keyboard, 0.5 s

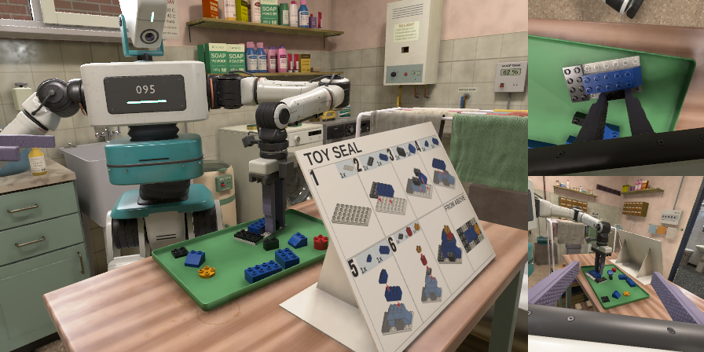R -442 101 667, 99 7 13, 13 0 -99, 128. L 15 330 803, -1 100 1, 60 0 80, 30. Base. Camera 358, -1 25 97, 100 4 0

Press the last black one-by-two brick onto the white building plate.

L> r10 z11
